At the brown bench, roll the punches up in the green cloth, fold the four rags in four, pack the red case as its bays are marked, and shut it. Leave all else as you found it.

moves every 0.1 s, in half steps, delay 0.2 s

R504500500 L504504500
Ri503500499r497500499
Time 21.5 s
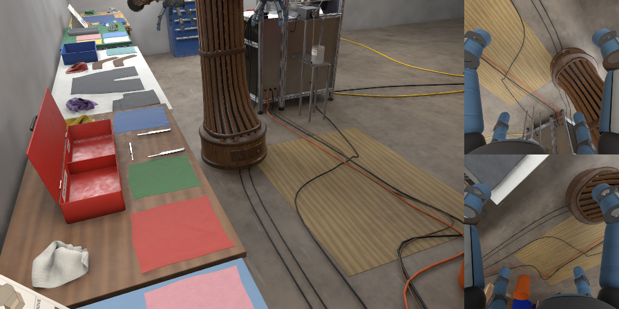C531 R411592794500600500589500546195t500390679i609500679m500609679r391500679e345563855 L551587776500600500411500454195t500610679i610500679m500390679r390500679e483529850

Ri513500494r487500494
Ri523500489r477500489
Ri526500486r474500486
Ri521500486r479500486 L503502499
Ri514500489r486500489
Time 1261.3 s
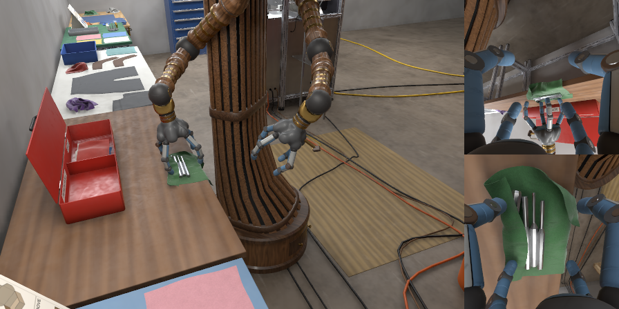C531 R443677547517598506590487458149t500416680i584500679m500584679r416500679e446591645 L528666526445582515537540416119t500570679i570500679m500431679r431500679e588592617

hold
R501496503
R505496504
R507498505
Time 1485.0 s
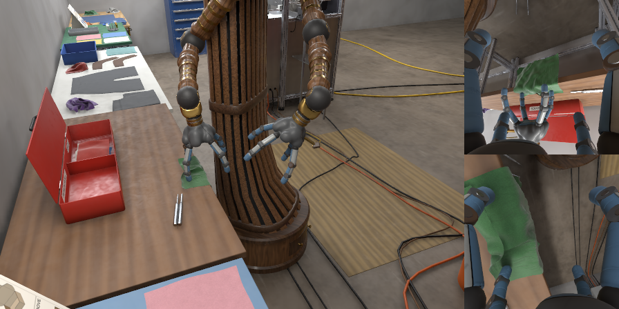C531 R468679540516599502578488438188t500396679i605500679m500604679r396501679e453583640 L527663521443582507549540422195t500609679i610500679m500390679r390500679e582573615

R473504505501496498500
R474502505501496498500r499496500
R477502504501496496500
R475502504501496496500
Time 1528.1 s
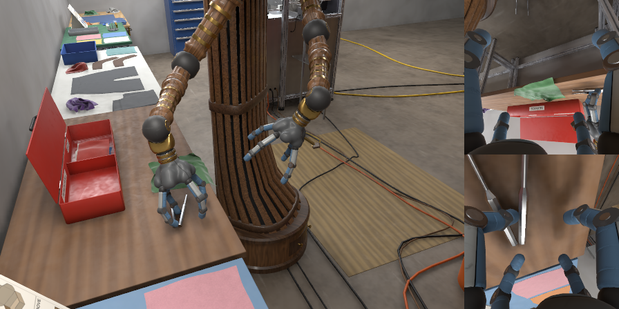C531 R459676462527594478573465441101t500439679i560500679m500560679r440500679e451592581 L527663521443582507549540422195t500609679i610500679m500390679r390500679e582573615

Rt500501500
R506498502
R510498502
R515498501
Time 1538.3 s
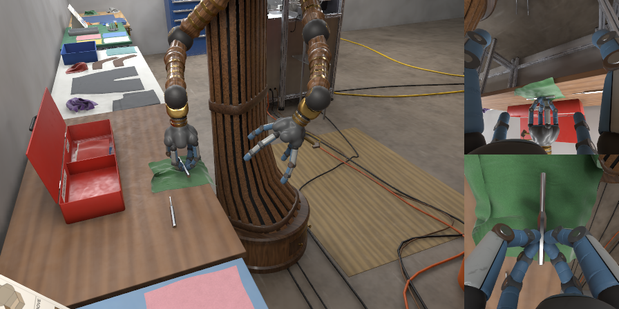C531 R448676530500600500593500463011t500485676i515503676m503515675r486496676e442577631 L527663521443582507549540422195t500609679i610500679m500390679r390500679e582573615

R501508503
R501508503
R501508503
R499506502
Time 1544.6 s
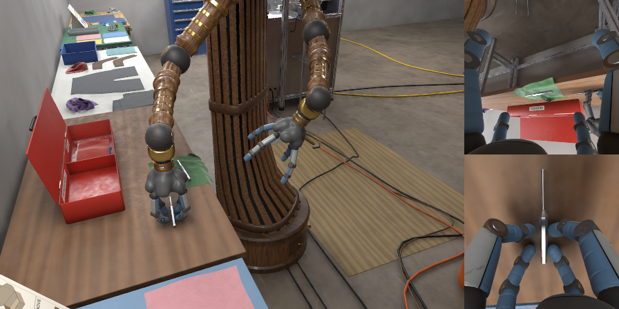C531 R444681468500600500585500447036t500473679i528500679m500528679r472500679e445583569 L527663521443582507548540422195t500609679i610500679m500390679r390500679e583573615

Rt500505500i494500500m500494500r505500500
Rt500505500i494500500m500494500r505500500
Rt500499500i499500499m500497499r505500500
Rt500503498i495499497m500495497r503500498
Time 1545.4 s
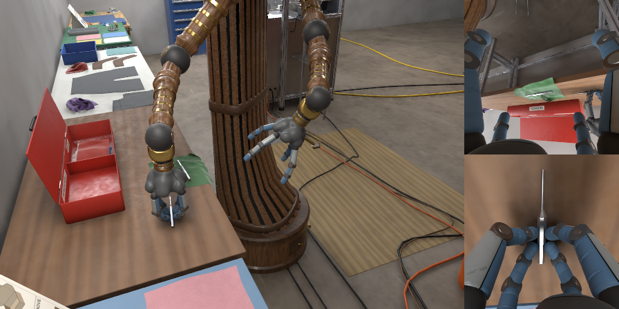C531 R444682468500600500585501447019t500480678i519502678m502518678r480498678e445583569 L527663521443582507548540422195t500609679i610500679m500390679r390500679e583573615

R500502504t500505497i493494496m496493496r506505497
Rt500503499i492493496m495492496r506506497
Rt500502499i494493497m495495497r504506498
Rt500501500i495497498m497495498r503503499
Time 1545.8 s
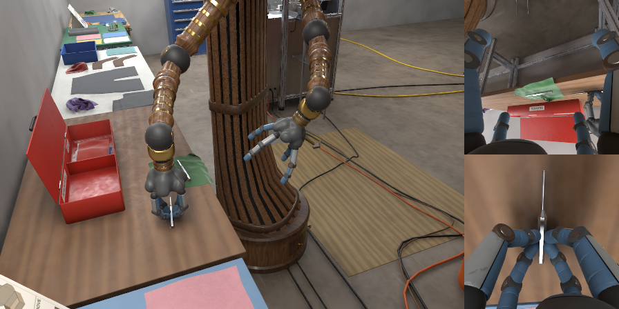C531 R444681468499600500585501447011t500485676i515503677m503515676r484497676e445583569 L527663521443582507548540422195t500609679i610500679m500390679r390500679e583573615

R501496503t500502499i494497497m497494497r504503498
R501490503
R499486504i493497496m498493496r505503497
R499482504t500504498i492497495m498492496r507503496
R499480504i491497495m498491495r508503496
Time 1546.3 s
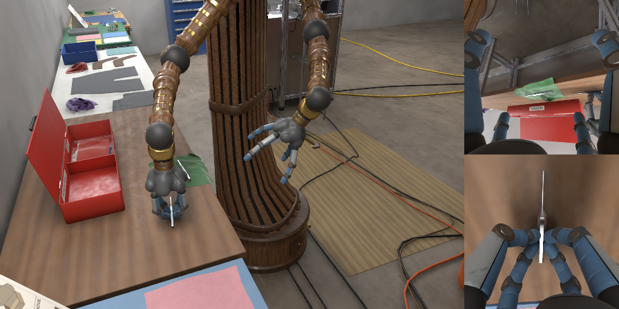C531 R444680468499600500585501448011t500484676i515503677m502515676r484497676e444583569 L527663521443582507548540422195t500609679i610500679m500390679r390500679e582573615

R500480506t500505497i490497494m498490494r509503495
R502478524t500506497i489497494m498489494r510503495
R502478546501498498500t500507496i488497493m498488493r511503494
R501478556501496498500i487497492r511504493
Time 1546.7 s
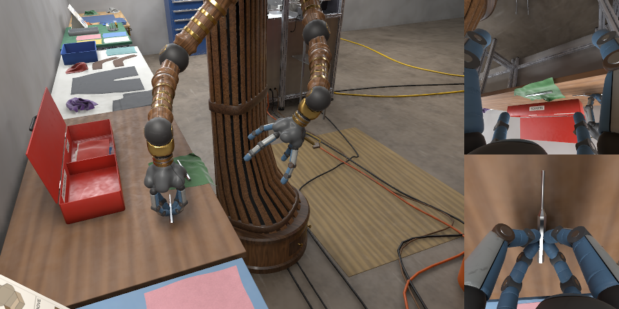C531 R444677468499600500585501447011t500484676i515503677m502515676r484497676e443582570 L527663521443582507548540422195t500609679i610500679m500390679r390500679e583573615

R500480558500494500500
R498486561500494500500
R500494568501494498500
R501498571501494498500
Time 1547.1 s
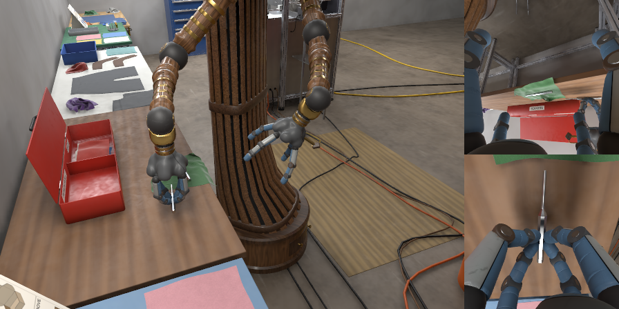C531 R444673479499600500587500450010t500485676i515503677m502514676r484496676e441583582 L527663521443582507548540422195t500609679i610500679m500390679r390500679e583573615

R501498571503494499500
R499498572502494501500
R499498572500494500500
R499498570501494498500
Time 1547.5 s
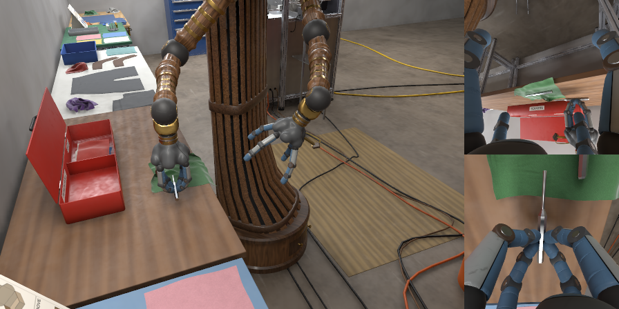C531 R445672493500600500589500454010t500485676i515503677m503514676r485496676e440583597 L527663521443582507548540422195t500609679i610500679m500390679r390500679e582573615

R499498570503494499500e505496555
R499498570503494499500
R501498571501494498500
R501498571500494500500
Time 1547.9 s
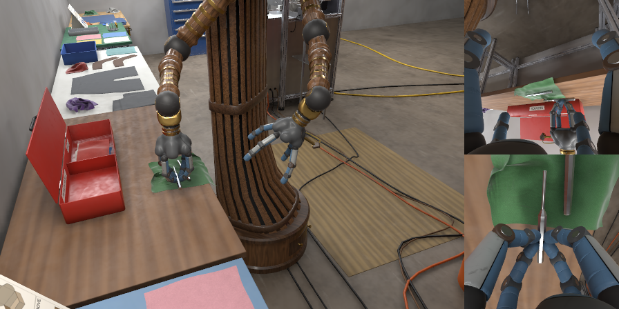C531 R445672508500600500591500458010t500485676i515503677m503514676r485496676e441583611 L527663521443582507548540422195t500609679i610500679m500390679r390500679e582573615

R500498568502494501500
R497502552
R496508533501496498500
R496512522
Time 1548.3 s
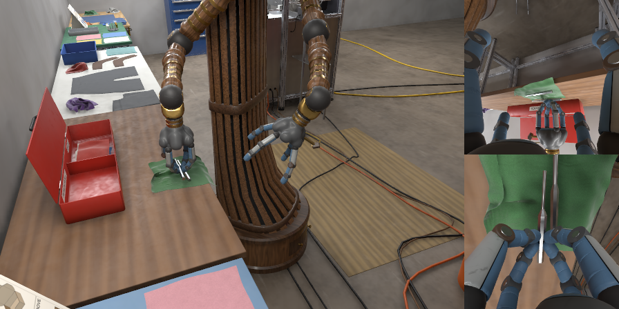C531 R445672523499600500593501462010t500485676i515503677m503514676r485496676e442579626 L527663521443582507548540422195t500609679i610500679m500390679r390500679e582573615

R495510519
R497508514
R500508506
R501508503
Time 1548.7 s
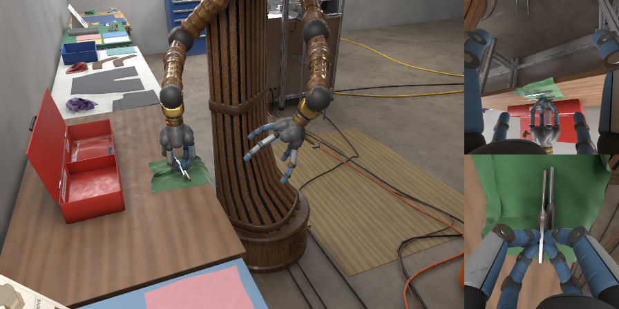C531 R444675529500600500593500464010t500485676i515503677m503514676r485496676e442578630 L527663521443582507549540422195t500609679i610500679m500390679r390500679e582572615

R499506502
R499506502
R499506502
R501504503
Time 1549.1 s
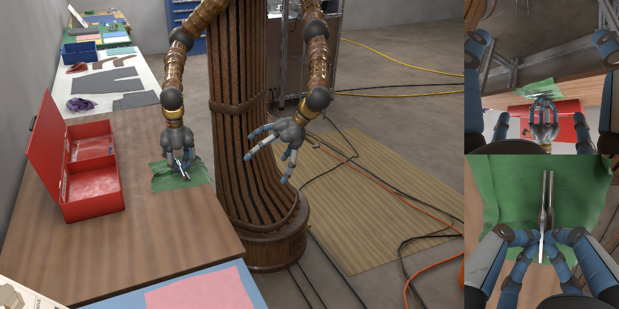C531 R444677530500600500593500464010t500485676i515503677m503514676r485496676e443578630 L527663521443582507549540422195t500609679i610500679m500390679r390500679e582573615

hold
hold
hold
R499498502t500505497i489497494m497490494r509504495
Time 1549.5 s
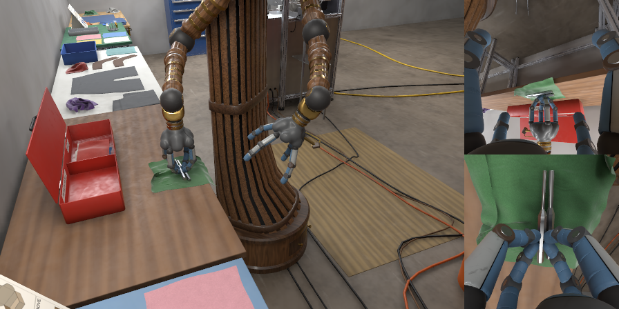C531 R444678530500600500593500464010t500485676i515503677m503514676r485496676e443579630 L527663521443582507549540422195t500609679i610500679m500390679r390500679e582573615

Rt500499500i497497498m497498498r502504499
Rt500493502i507497501m497507502r494504502
Rt500491503i510497502m497510503r491504503
Rt500492502i510498503m498511503r490504503
Rt500496501m500506502r495501502
Ri502500501
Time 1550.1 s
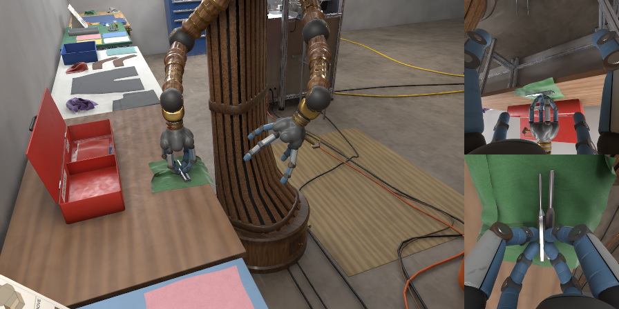C531 R444678530500600500593500464021t500479678i520500677m500519678r480499677e443579630 L527663521443582507549540422195t500609679i610500679m500390679r390500679e582573615

Rm500501500
hold
hold
hold
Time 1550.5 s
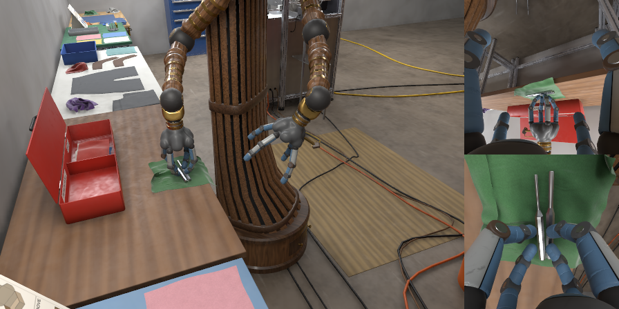C531 R444678530500600500593500464030t500475679i524500679m500524679r475500679e443579630 L527663521443582507549540422195t500609679i610500679m500390679r390500679e582573615

R499486502t500498500i503500500m500502500r498500500
R499472502i504500500m500503500
R499464502t500496500i505500500m500504500r496500500
R502468501
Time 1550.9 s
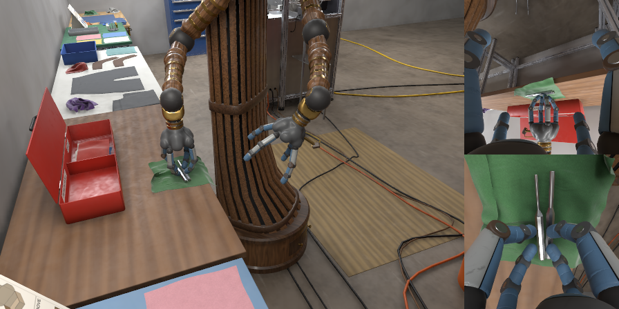C531 R444677530500600500593500464031t500474679i525500679m500525679r475500679e443578630 L527663521443582507549540422195t500609679i610500679m500390679r390500679e582573615

R501480503
Rm500501500
Rr499500500
hold
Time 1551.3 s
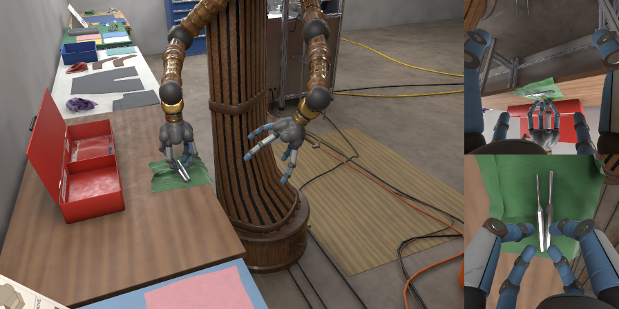C531 R444671530500600500593500464039t500471679i530500679m500529679r471500679e441576631 L527663521443582507548540422195t500609679i610500679m500390679r390500679e582573615

R506498502 L502498505
R533486508500512500500 L515500510498502495500
R562474517500526500500 L529504515498506489500
R576470520500532500500 L536506518497508486500
R576474520500532500500 L536506518497508486500
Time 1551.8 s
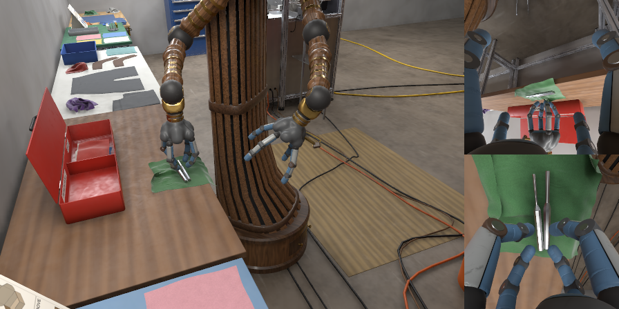C531 R447670530500600500592500461039t500470679i530500679m500529679r470500679e443577632 L528663522445583507549539422195t500609679i610500679m500390679r390500679e584574616

R577490522500532500500 L534506517497506486500
R578506527500534500500 L532506516497506486500
R577514529502534501500e527518512 L533508519497508486500
R577512529501534498500e497498503 L534506517497508486500
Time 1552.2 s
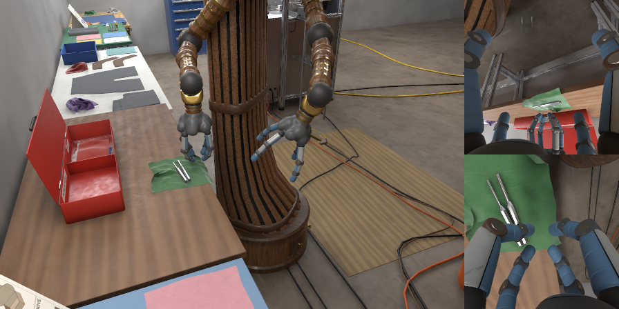C531 R463665534500600500580500439039t500470679i530500679m500529679r470500679e452583638 L536665525454589507548532418195t500609679i610500679m500390679r390500679e588577619

R576512531501534498500e493494502 L532506516497508486500
R575514532501534498500e499498502 L532508518497508486500
R578514531501534498500e497498497 L534506517497506486500
R572518531501534498500e501504496 L534506517497506486500
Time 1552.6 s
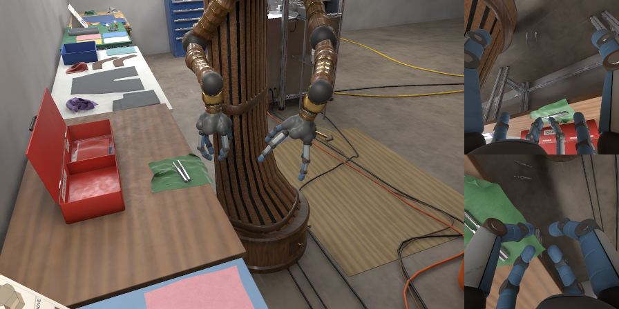C531 R480668540499600500561500421039t500470679i530500679m500529679r470500679e455584641 L544667528464593507546525415195t500609679i610500679m500390679r390500679e592581623

R544542525500532500500e509508499 L534506517497508486500
R514570520500532500500e504506495 L534508517497508486500
R498582516501532498500e500504494 L532506516497506486500
R496582516499532497500e503506493 L529506515499506487500
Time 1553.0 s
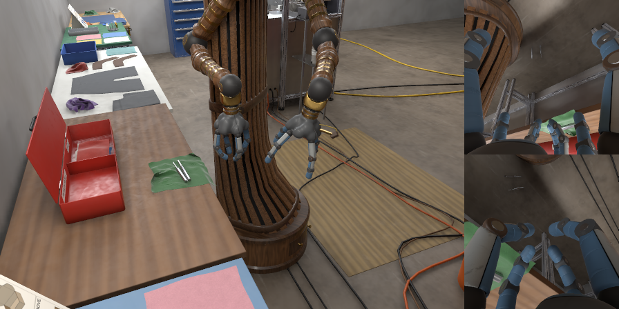C531 R495674546499600500539500408039t500470679i530500679m500529679r470500679e456585641 L552669531474596506544517412195t500609679i610500679m500390679r390500679e596584627

R498580516498532499500e507510492 L519504511499504491500
R499580519500530500500e514514492
R500582517500530500500e507512486
R498582516498532499500e508512484
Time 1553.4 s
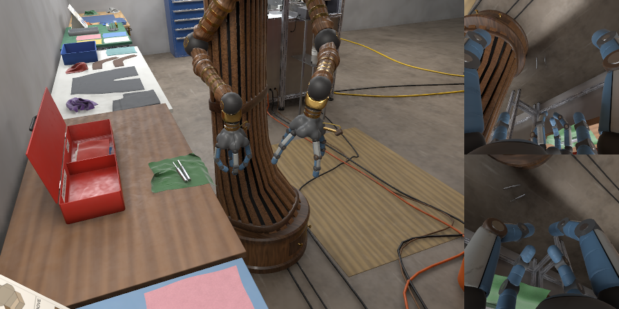C531 R494693549500600500515500401039t500470679i530500679m500529679r470500679e457587639 L558670534483598505541512410195t500609679i610500679m500390679r390500679e598586630

R498580516498532499500e516518487
R497580518500532500500e518520485
R496584518500532500500e517520478
R494588515498534499500e516522474
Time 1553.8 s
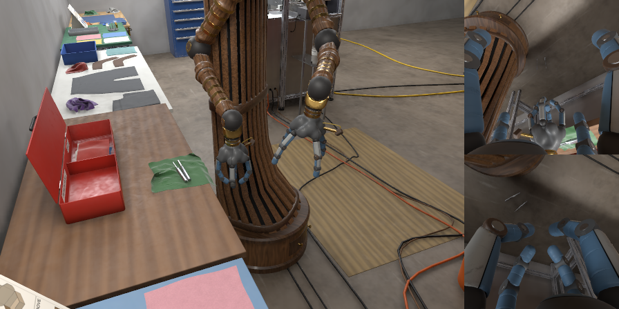C531 R494711552500600500491500400039t500470679i530500679m500529679r470500679e460590636 L558670534483598505542512410195t500609679i610500679m500390679r390500679e598586630

R492590516498534499500e524526475
R492590516498534499500e534530477
R492588516500534500500e546534479
R492588516499534502500e545534472
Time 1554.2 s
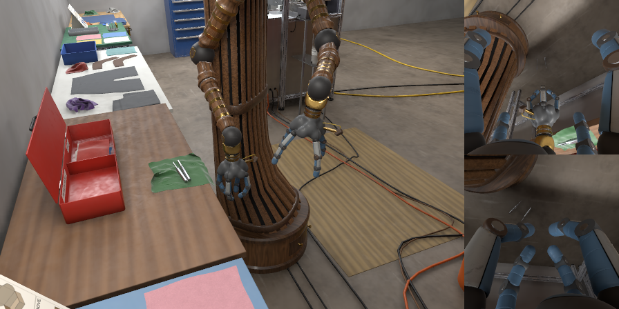C531 R493731556500600501466501406039t500470679i530500679m500529679r470500679e464595631 L558670534483598505542512410195t500609679i610500679m500390679r390500679e598586630

R492588516499534502500e549534467
R492590516500534500500e558536464 L499498502
R493590514498534499500e565536458
R493588514497532501500
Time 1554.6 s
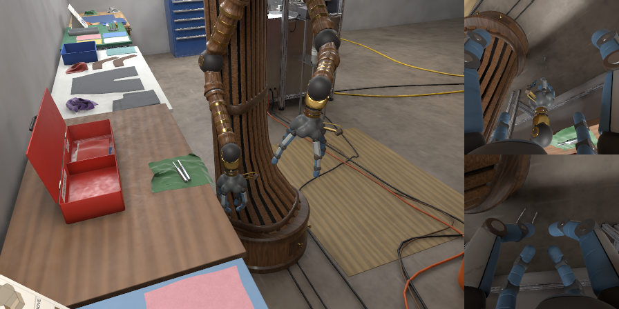C531 R492751559500600501442500418039t500470679i530500679m500529679r470500679e474603625 L558670534483598505542512410195t500609679i610500679m500390679r390500679e598586630

R493580514499530502500
R493572512499528502500
R496554511499520502500
R501526509500510500500
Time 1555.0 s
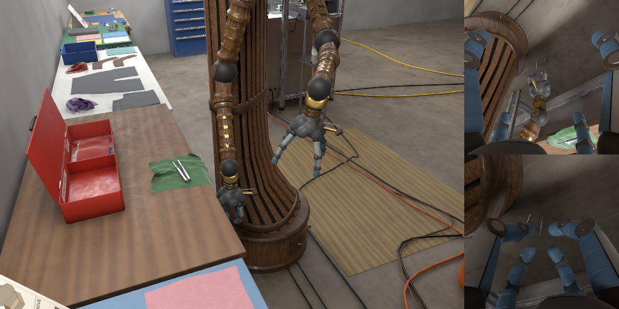C531 R490771561500600500424500435039t500470679i530500679m500529679r470500679e489610614 L558670534483598505542512410195t500609679i610500679m500390679r390500679e598586630

hold
hold
hold
R499498502
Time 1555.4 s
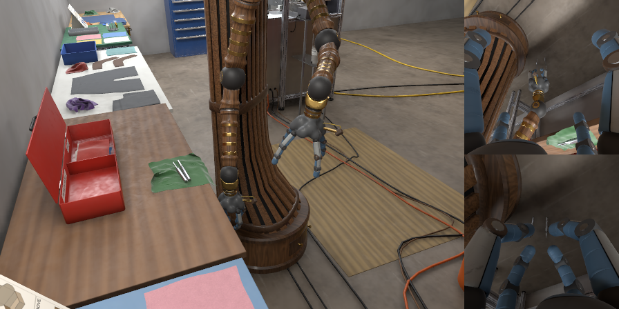C531 R490778563500600500418500443039t500470679i530500679m500529679r470500679e496613606 L559670534483598505542512410195t500609679i610500679m500390679r390500679e598586630

R499500502 L499500502
R499506502e501508498 L499506502e500504496
R500516500e501518498 L499514502e500514496
R499524502e498528499 L499524504e499526497
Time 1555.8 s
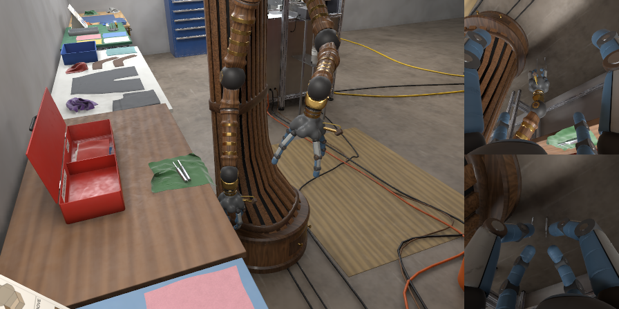C531 R489778563500600500418500443039t500470679i530500679m500529679r470500679e496613606 L558671534483598505542512410195t500609679i610500679m500390679r390500679e598585630

R499532502e501536498 L499532504e499532497
R499542502e505542491 L499542504e497536497
R502550501e511546481 L501550503e495538496
R499548502e508544484 L499546502e495538496
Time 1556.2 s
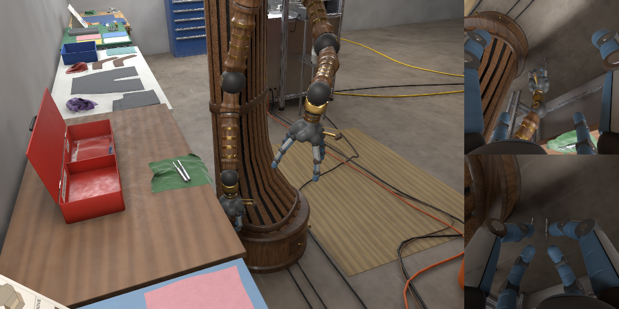C531 R489784563500600500418500443039t500470679i530500679m500529679r470500679e496619606 L558676534483598506542512410195t500609679i610500679m500390679r390500679e598591629

R499540502e502542494 L499540502e497538497
R500536500e500540500 L499536502e499538497
R499538502e501542498 L500538504e499538497
R499540502e504542495 L500540504e499538497
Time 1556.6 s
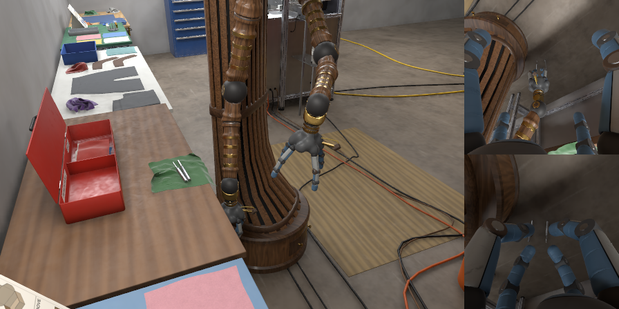C531 R490794563500600500418500443039t500470679i530500679m500529679r470500679e497628603 L558686534483598506541512410195t500609679i610500679m500390679r390500679e598600629

R500538500e501540498 L499538502e499538497
R500538500e501542496 L499538502e497538497
R499538502e501540498 L499538502e497538497
R501536503e499540502 L499536504e499538497
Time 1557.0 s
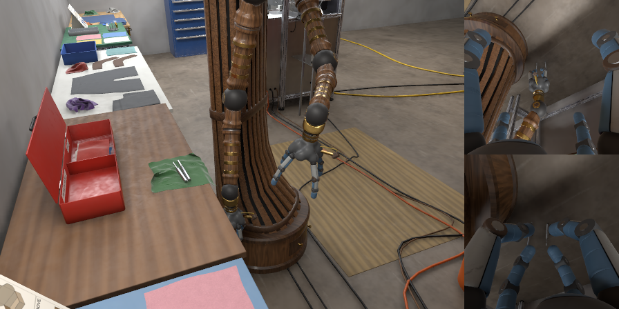C531 R490803563500600500418500443039t500470679i530500679m500529679r470500679e498637603 L558695534483598506542512410195t500609679i610500679m500390679r390500679e598609629

R499536502e499540504 L499534502e499538497
R499538502e501542498 L499538502e500538496
R500538500e501540498 L499540504e500538496
R500538500e501540496 L501540503e499538497
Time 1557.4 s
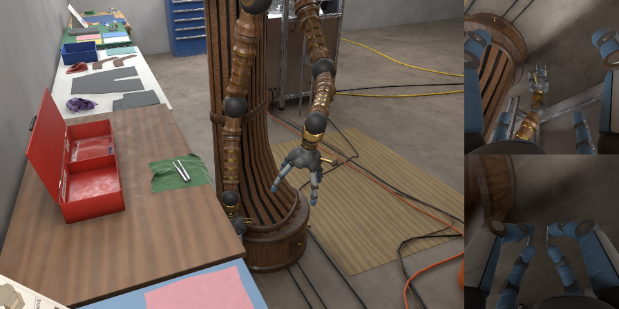C531 R490812563500600500418500443039t500470679i530500679m500529679r470500679e497646603 L558704534483598505542512410195t500609679i610500679m500390679r390500679e598617629

R500536500e500540500 L501536503e499538497
R502538501e500540500 L499536502e499538497
R499540502e502542494 L499540502e497538497
R499540502e501540496 L499540504e497538497
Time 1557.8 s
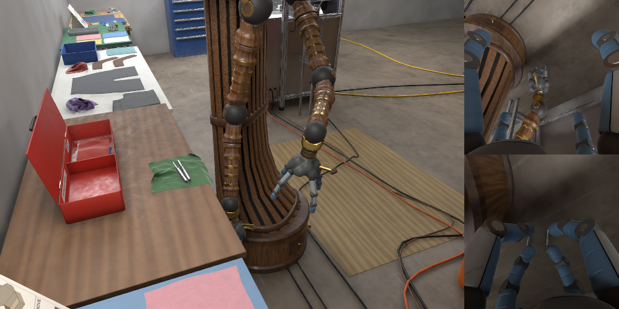C531 R490821563500600500418500443039t500470679i530500679m500529679r470500679e497655603 L559713534483598506542512410195t500609679i610500679m500390679r390500679e598626629

R499538502e501540498 L499538504e499538497
R499536502e500540500 L499536502e499538497
R500536500e500540500 L499536502e499536497
R500536500e499540502 L499536502e499538497
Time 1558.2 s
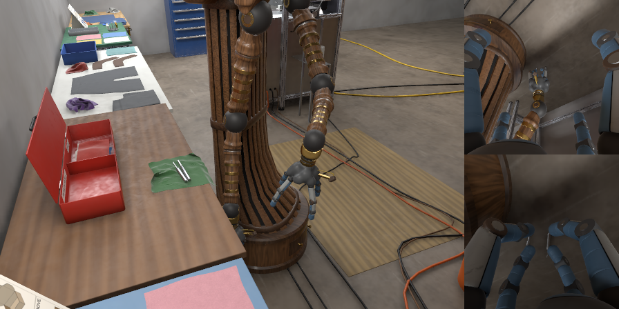C531 R489830563500600500418500443039t500470679i530500679m500529679r470500679e497663603 L558722534483598506542512410195t500609679i610500679m500390679r390500679e598635629

R500534500e495540507 L499534502e499538497
R499528502e489538517 L499528502e501538498
R499520502e490528515 L499518502e501528498
R499510502e496514505 L499508502e501514498
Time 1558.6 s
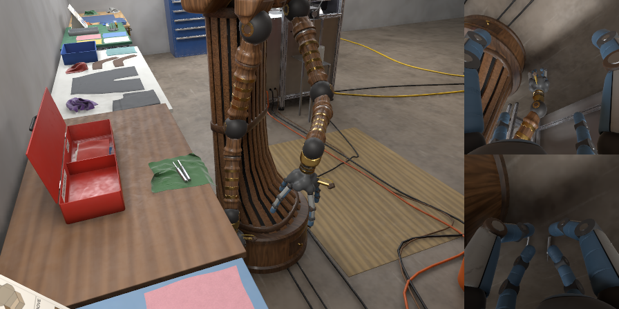C531 R490838563500600500418500442039t500470679i530500679m500529679r470500679e497672604 L558730534483598506542512410195t500609679i610500679m500390679r390500679e598644629

R502502501500500500500 L499502502
hold
hold
hold
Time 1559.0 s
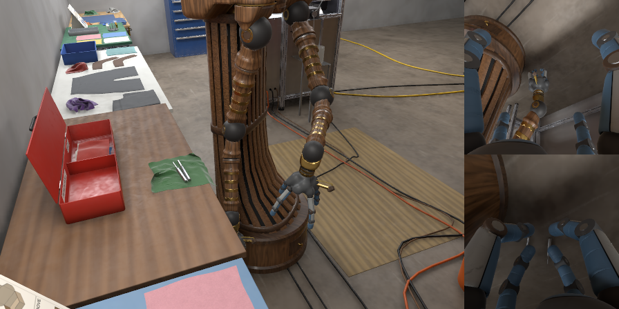C531 R490841563500600500418500443039t500470679i530500679m500529679r470500679e496676606 L558733534483598505542512410195t500609679i610500679m500390679r390500679e598648629

hold
R463494512500506500500
R430492523500510500500
R412490529500512500500
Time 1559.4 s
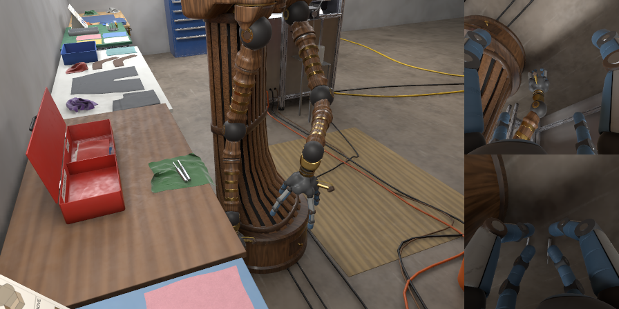C531 R489841563500600500418500443039t500470679i530500679m500529679r470500679e496676606 L558733534483598505542512410195t500609679i610500679m500390679r390500679e598648629

R415490528498512499500
R416492526498512499500
R417492529500512500500
R423486540499510502500
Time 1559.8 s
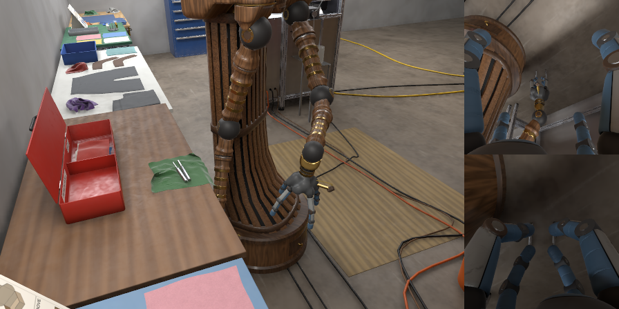C531 R471839569500600500413500451039t500470679i530500679m500529679r470500679e489674608 L558733534483598505542512410195t500609679i610500679m500390679r390500679e598648629

R427480554499508502500
R428478561500508500500
R428478561498508499500
R428478561498508499500
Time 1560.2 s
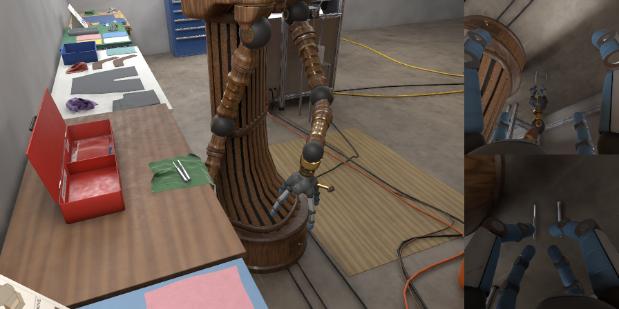C531 R454835578500600500410500457039t500470679i530500679m500529679r470500679e482671612 L558733534483598506542512410195t500609679i610500679m500390679r390500679e598648629

R434480556500508500500
R461488535
R488496510
hold
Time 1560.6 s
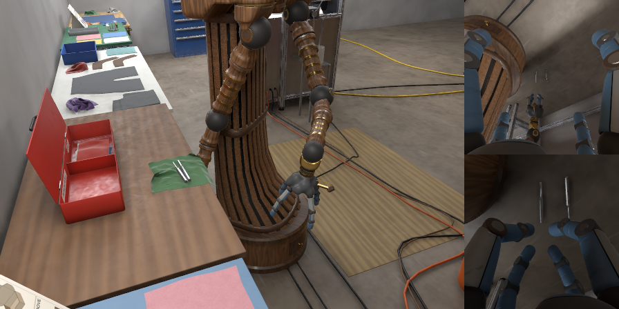C531 R439831591500600500407500463039t500470679i530500679m500529679r470500679e476668618 L558733534483598505542512410195t500609679i610500679m500390679r390500679e598648629

hold
hold
hold
R502502501 L499500502
R502508501e496508500 L499508502e499508497
